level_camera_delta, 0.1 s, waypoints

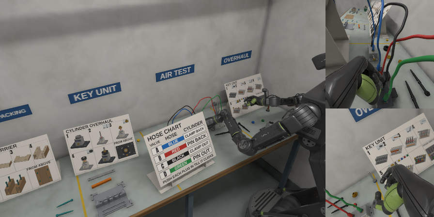R 576 851 1407, -85 50 17, 21 2 98, 12, tips 17 28 107, 17 66 108, 6 44 74, -10 40 66, -21 39 60. L 223 952 1287, -37 72 59, 85 1 53, 0, tips 21 -44 80, 17 -48 125, 7 -43 75, -10 -40 66, -22 -39 60. Base. Camera 1055, -2 52 85, 100 5 0

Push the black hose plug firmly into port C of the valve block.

R500500500500500500499t500500500i500500500m500500500r500500500l500500500 L500504506t500500500i500500500m500500500r500500500l500500501 B500500500
